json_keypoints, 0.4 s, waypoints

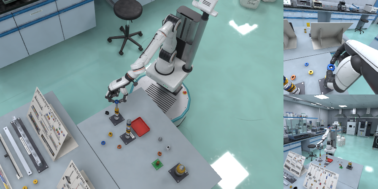R 692 3 246, 33 26 -91, 60 -80 -1, 13, tips 24 42 154, 25 88 156, 9 64 89, -14 61 79, -31 60 72. Base. Camera 1403 615 1805, -47 -28 -84, -61 79 8
{"arm": {"points": [652.2, -28.7, 354.8, 682.1, 15.7, 246.2, 701.8, -10.4, 245.9], "thumb": [24.2, 42.0, 154.3], "index": [24.9, 87.7, 156.2], "middle": [9.2, 64.3, 89.1], "ring": [-14.2, 61.3, 79.3], "little": [-31.2, 59.8, 72.1]}, "base": [0.0, 0.0, 0.000]}

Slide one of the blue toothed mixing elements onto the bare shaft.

{"arm": {"points": [651.3, -28.9, 303.3, 685.6, 10.5, 194.9, 697.7, -5.4, 194.7], "thumb": [25.1, 50.3, 151.2], "index": [26.1, 79.7, 152.8], "middle": [9.2, 64.0, 89.5], "ring": [-14.6, 61.0, 79.3], "little": [-30.5, 59.4, 72.6]}}
